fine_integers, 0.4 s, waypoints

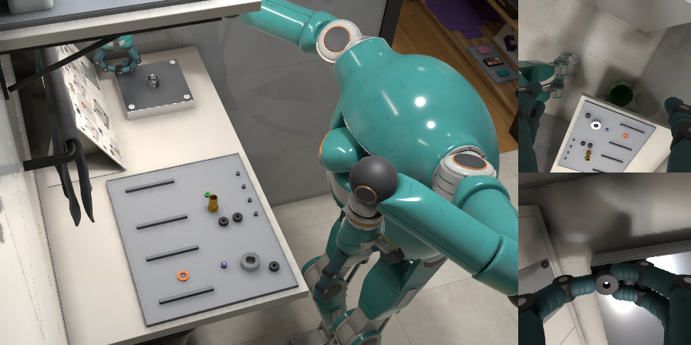R 461 -664 36, -1 0 -100, -98 21 1, 12, tips 0 -15 129, 12 13 130, -12 13 130. L 339 320 319, -1 0 -100, 96 26 -1, 126, tips 0 75 145, 12 -74 147, -12 -74 147. Base. Camera 848 885 1350, -33 -59 -74, -90 42 6
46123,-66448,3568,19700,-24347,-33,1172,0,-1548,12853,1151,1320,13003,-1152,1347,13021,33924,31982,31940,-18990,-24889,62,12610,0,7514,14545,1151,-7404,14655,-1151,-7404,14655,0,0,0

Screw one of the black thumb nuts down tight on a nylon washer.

45999,-66576,3577,6046,-30764,69,0,0,-884,12517,1152,795,12765,-1152,725,12775,33922,31976,31944,-18990,-24889,62,12610,0,7514,14544,1151,-7404,14655,-1151,-7404,14655,-20,-24,1
